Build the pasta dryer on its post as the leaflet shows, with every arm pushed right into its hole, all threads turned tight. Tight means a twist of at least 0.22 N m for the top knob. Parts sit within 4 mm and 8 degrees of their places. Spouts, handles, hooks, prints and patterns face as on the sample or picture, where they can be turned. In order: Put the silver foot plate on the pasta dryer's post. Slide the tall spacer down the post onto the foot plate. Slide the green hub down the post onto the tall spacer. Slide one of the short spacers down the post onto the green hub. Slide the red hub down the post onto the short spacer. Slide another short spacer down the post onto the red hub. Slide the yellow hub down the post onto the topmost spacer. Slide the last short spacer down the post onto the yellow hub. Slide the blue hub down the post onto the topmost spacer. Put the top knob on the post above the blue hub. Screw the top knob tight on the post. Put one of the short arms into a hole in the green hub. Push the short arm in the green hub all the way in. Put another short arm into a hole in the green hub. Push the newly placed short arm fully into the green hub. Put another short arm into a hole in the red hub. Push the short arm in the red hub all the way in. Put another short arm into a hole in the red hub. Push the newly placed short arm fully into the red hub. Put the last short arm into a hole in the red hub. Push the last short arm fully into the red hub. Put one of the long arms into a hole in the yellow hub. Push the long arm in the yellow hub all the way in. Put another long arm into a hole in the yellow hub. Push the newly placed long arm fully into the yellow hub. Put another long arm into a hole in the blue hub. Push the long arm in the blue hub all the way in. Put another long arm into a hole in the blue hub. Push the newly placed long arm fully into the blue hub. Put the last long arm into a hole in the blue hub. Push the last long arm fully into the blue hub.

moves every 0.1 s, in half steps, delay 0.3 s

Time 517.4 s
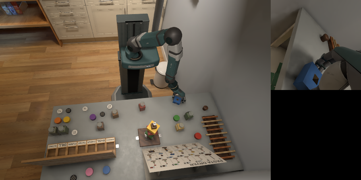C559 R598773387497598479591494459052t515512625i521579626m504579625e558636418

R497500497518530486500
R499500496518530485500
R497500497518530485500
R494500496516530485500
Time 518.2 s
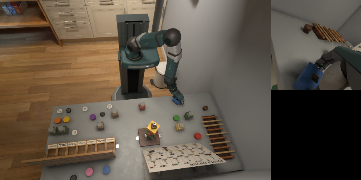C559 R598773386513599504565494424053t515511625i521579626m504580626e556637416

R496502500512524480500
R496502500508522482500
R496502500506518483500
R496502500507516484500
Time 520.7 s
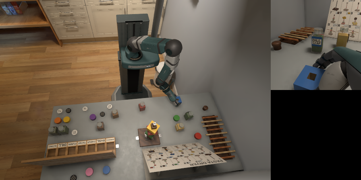C559 R597774386564577505515494401061t515507624i521583626m504584626e560649408

R500498500
R500482500
R500462500498500501500
R500450500493494505500
R501448502487488509500
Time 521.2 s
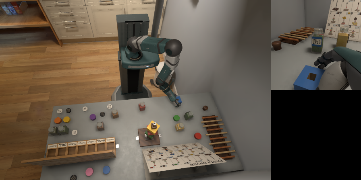C559 R597773386564577505515494401078t515500624i521594626m504593626e560649408

R501450504480482516500
R504454505477478518500
R504460505477478519500
R504466505477478519500i500499500
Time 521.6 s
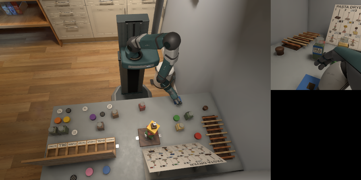C559 R597763386560580504521489403078t515500624i521594626m504593626e556640412

R504472505477478519500
R504480505475476518500
R503486503475476518500
R501492504477478518500
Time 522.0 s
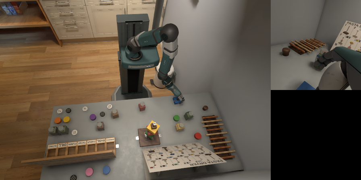C559 R597756387548588499538478410078t515500624i521593626m504593626e551631418

R502496506477478518500
R503500507477478519500
R504504505477476519500
R504508505475478518500
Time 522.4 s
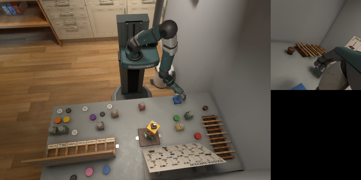C559 R597753387537592490555469423078t515500624i521593626m504593626e549628421

R502510506475478518500
R502510506477478518500
R502510506477478518500
R502512506475478518500
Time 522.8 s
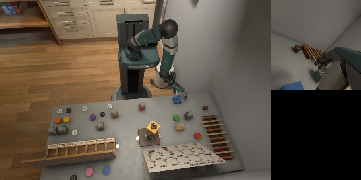C559 R598755388527594479571466439078t515500624i521593626m504593626e550628422

R502512506475476518500
R502512506474478516500
R500512506476478516500
R500512506474478516500
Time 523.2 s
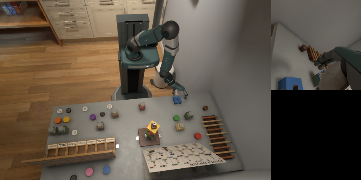C559 R598757388520592467584467458078t515500624i521593626m504593626e552629422

R500512506475478518500
R502512506475478518500
R500512506474478516500
R500512506474478516500
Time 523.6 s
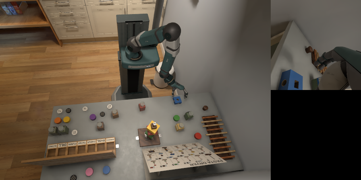C559 R598759389515587453593471478078t515500624i521593626m504593626e555632421

R500512506474478516500
R500512504476480516500
R500512504478482515500
R500510504481484512500
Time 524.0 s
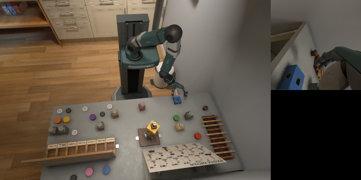C559 R598761390514579440598481497078t515500624i521593626m504593626e558635421

R500508504485486510500
R499508503486490508500
hold
R500502500498498501500
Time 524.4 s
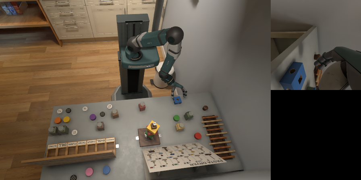C559 R598763390514571431599490511078t515500624i521593626m504593626e561637421

hold
hold
R502512493500500500500t500504501i500499500m500499500
R503524486498502501500t500506500i500498500
R502532489t500503500i500499500
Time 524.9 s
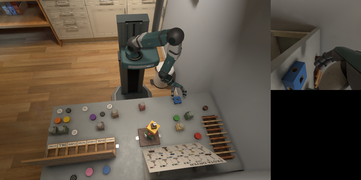C559 R598764390515567428599495516078t515500624i521593626m504593626e562639421

R500532494t500504500i500498500
R499530498t500497500i500499500m500499500
R500528500
R500518500t500497500
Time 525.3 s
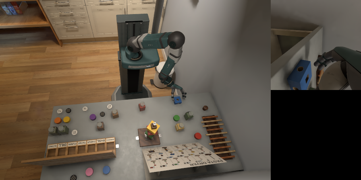C559 R598769388515567427599495515072t515505624i521592625m504592626e564643418

hold
hold
hold
Rt500505500i500495500m500495500
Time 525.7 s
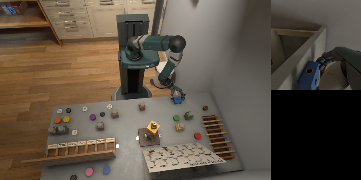C559 R598774388515567427599495515074t515502624i521591625m504592626e567649416

hold
Rm500495500
Rt500504500i500495500m500495500
Rt500504500i500495500m500495500
Rt500504500i500495500m500495500
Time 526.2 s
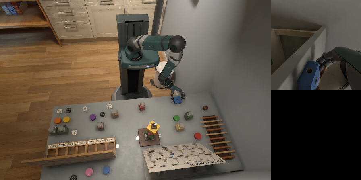C559 R598774388515567427599495515066t515506624i521587625m504587626e567649416

Rt500504500i500495500m500495500
Rt500504500i500495500m500494500
Rt500499500i500495500m500499500
Rt500503500i500499500m500499499
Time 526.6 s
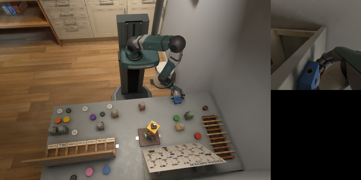C559 R598774388515567427599495515056t515510624i521581625m504582626e567649416

Rt500505500
Rt500506500i500499500m500498500
R500500500504502500500m500498500
R500498500509504501500
R501498497516508502500
R503496497524514501500
